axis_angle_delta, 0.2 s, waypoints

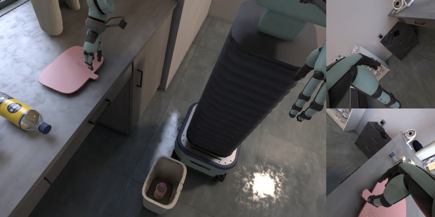R 374 -561 881, -1 1 -100, 100 2 -1, 23, tips 13 14 105, 13 64 105, 5 37 62. L 504 -18 1167, 0 0 -100, -100 0 0, 81, tips 13 10 103, 18 -89 104, 3 -89 105. Camera 844 -186 1433, -58 -12 -80, -37 92 13

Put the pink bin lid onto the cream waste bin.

right position: 0.2 -1.5 -1.1; rotation: -0.82 -0.49 -0.31 0.7; gripper: 2.7; thumb: 0.0 -0.3 0.0; index: 0.0 0.3 0.0; middle: 0.0 0.0 0.0
left position: 0.0 0.0 0.0; rotation: -0.67 -0.74 -0.09 0.1
